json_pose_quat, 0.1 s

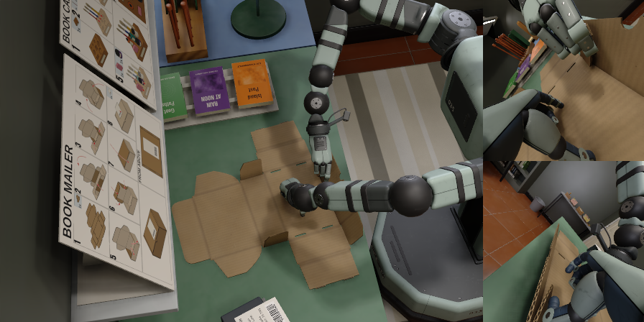R 460 -39 47, 3 21 -98, 17 96 21, 29, tips 13 11 90, 13 68 91, 5 37 63, -9 33 55. L 560 7 12, 1 -1 -100, -17 98 -1, 55, tips 15 8 103, 13 -83 105, 5 -36 63, -8 -34 56. Base. Camera 802 930 1653, -6 -55 -83, -97 21 -7
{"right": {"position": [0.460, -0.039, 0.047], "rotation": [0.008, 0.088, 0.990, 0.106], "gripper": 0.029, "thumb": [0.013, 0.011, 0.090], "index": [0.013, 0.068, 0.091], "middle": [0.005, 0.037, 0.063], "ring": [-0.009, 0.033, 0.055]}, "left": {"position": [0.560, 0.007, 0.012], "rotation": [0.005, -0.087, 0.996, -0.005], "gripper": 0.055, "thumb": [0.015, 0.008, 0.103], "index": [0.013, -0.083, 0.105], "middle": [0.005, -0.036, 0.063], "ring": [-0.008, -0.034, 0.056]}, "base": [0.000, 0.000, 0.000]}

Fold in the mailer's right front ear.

{"right": {"position": [0.476, -0.047, 0.055], "rotation": [0.015, 0.109, 0.986, 0.126], "ring": [-0.009, 0.033, 0.056]}, "left": {"position": [0.557, 0.010, -0.005], "rotation": [-0.003, -0.088, 0.996, 0.015], "gripper": 0.040, "thumb": [0.015, 0.006, 0.103], "index": [0.014, -0.076, 0.107]}}
